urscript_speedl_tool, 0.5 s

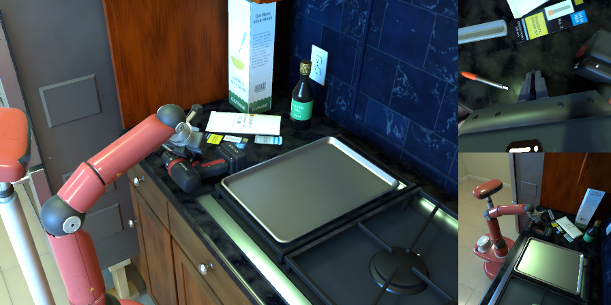R -109 841 1159, 19 84 50, 94 0 -35, 6. Camera 1770, 0 59 81, 100 1 0

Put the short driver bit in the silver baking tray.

speedl(in_tool([0.029, 0.102, -0.123, -0.06, -0.03, 0.11]), a=5)
rq_move(255)
